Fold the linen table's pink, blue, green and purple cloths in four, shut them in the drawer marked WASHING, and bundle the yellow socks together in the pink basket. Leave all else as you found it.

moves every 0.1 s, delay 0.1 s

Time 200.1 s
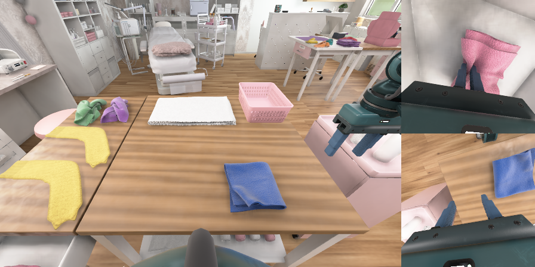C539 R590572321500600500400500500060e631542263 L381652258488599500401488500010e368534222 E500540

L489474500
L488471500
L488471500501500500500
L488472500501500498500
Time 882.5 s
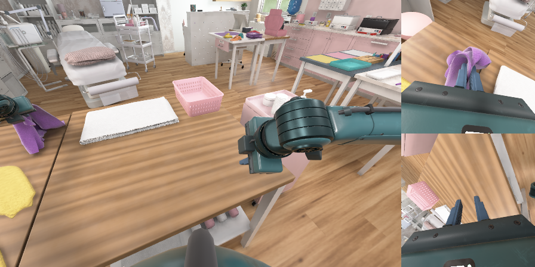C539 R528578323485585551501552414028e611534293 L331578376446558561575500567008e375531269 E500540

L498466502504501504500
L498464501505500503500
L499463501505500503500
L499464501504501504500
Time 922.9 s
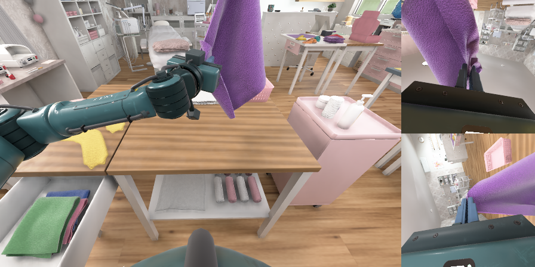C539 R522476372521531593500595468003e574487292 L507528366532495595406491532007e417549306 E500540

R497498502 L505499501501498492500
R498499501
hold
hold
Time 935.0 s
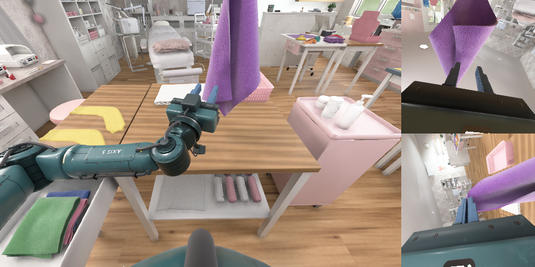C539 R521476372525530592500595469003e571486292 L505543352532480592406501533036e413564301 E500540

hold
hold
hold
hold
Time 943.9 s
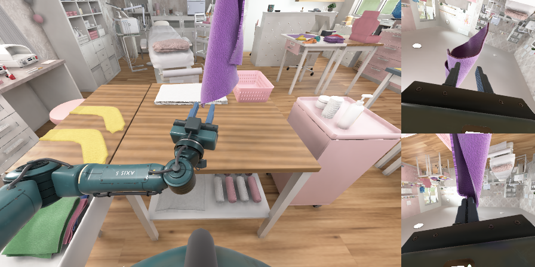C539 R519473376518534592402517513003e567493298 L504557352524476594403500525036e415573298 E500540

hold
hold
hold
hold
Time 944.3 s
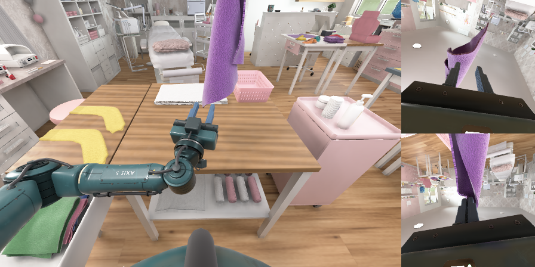C539 R519473376518534592402517513003e567493298 L504557352524476594403500525036e415573298 E500540

hold
hold
hold
hold
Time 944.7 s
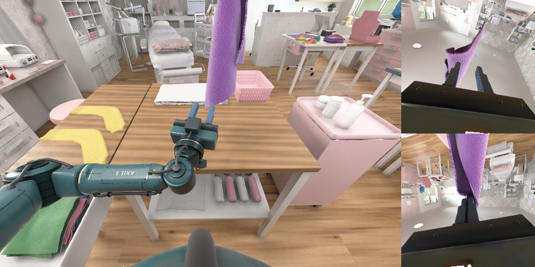C539 R519473376518534592402517513003e567493298 L504557352524476594403500525036e415573298 E500540

hold
hold
hold
hold
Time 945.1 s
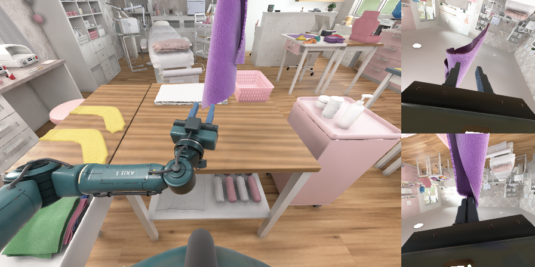C539 R519473376518534592402517513003e567493298 L504557352524476594403500525036e415573298 E500540

hold
hold
hold
hold
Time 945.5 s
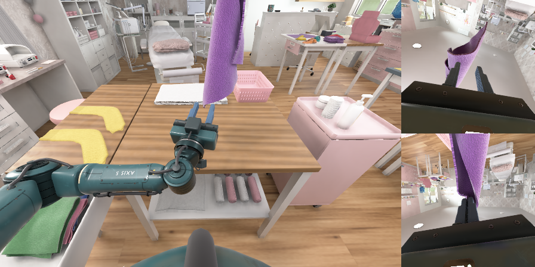C539 R519473376518534592402517513003e567493298 L504557352524476594403500525036e415573298 E500540

hold
hold
hold
hold
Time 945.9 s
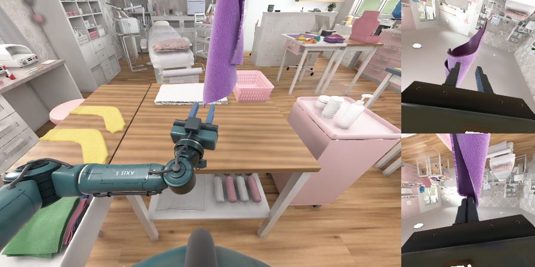C539 R519473376518534592402517513003e567493298 L504557352524476594403500525036e415573298 E500540

hold
hold
hold
hold
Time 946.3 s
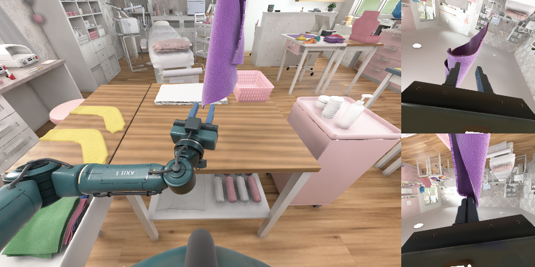C539 R519473376518534592402517513003e567493298 L504557352524476594403500525036e415573298 E500540

hold
hold
hold
hold
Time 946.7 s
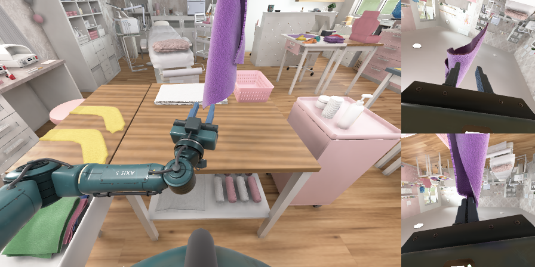C539 R519473376518534592402517513003e567493298 L504557352524476594403500525036e415573298 E500540

hold
hold
hold
hold
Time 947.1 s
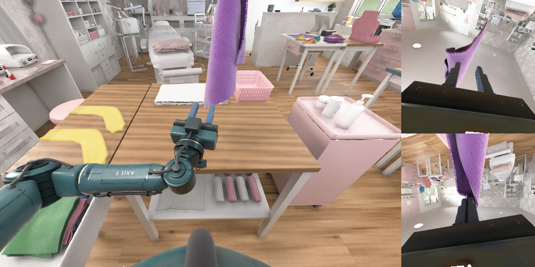C539 R519473376518534592402517513003e567493298 L504557352524476594403500525036e415573298 E500540

hold
hold
hold
hold
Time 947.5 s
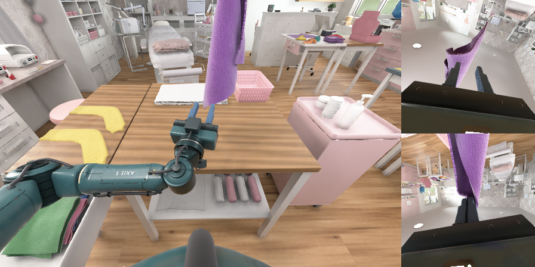C539 R519473376518534592402517513003e567493298 L504557352524476594403500525036e415573298 E500540

hold
hold
hold
hold
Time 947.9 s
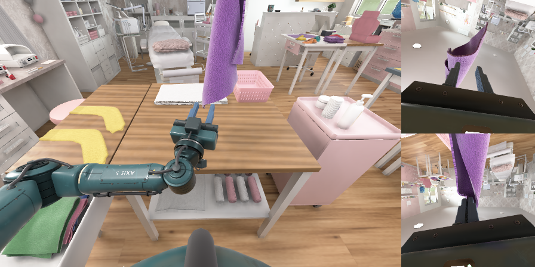C539 R519473376518534592402517513003e567493298 L504557352524476594403500525036e415573298 E500540

hold
hold
hold
hold
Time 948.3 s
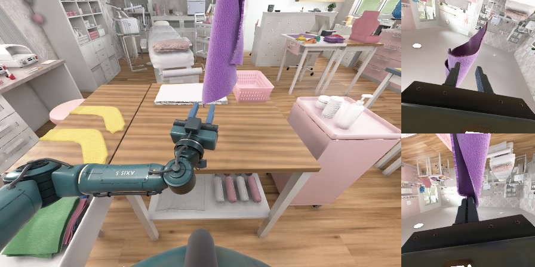C539 R519473376518534592402517513003e567493298 L504557352524476594403500525036e415573298 E500540

hold
hold
hold
hold
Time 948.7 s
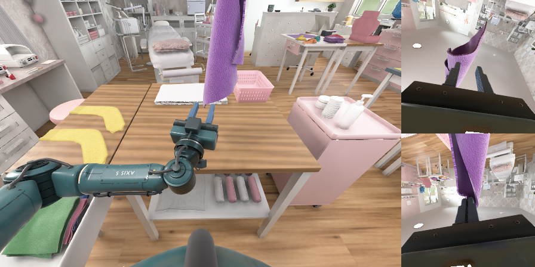C539 R519473376518534592402517513003e567493298 L504557352524476594403500525036e415573298 E500540

hold
hold
hold
hold
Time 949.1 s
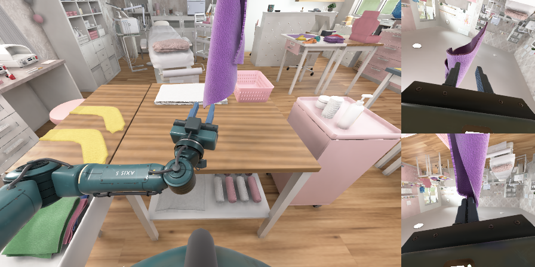C539 R519473376518534592402517513003e567493298 L504557352524476594403500525036e415573298 E500540

hold
hold
hold
hold
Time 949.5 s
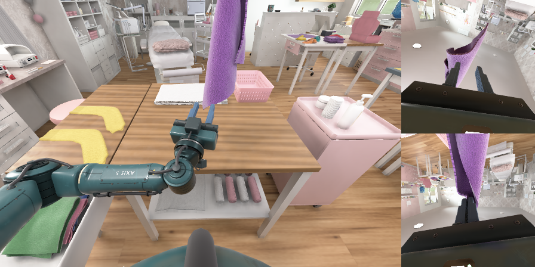C539 R519473376518534592402517513003e567493298 L504557352524476594403500525036e415573298 E500540

hold
hold
hold
hold
hold
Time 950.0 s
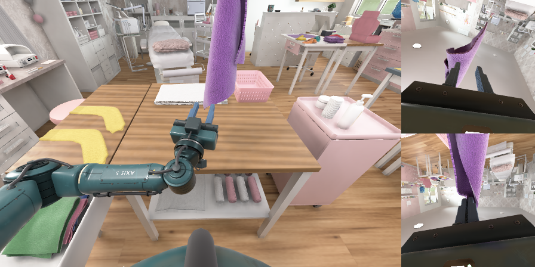C539 R519473376518534592402517513003e567493298 L504557352524476594403500525036e415573298 E500540

hold
hold
hold
hold
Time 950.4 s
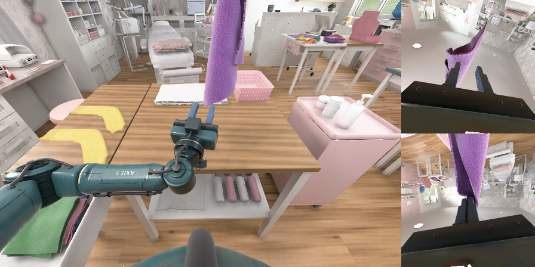C539 R519473376518534592402517513003e567493298 L504557352524476594403500525036e415573298 E500540

hold
R500500500499499498500
R500500500499498494500
R499499500498496490500
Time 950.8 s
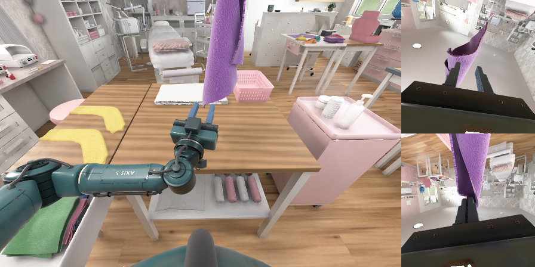C539 R519473376518534592403519512003e567493298 L504557352524476594403500525036e415573298 E500540

R499499500498495488500
R500500500497495487500
R500500501497495487500
R500500501497495487500
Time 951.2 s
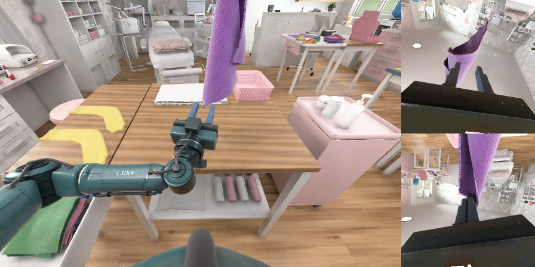C539 R519473376518534592407536505003e567492297 L504557352524476594403500525036e415573298 E500540

R500500500497494487500e503496497
R500500500497494487500
R500500500498495487500
R499500501498495487500
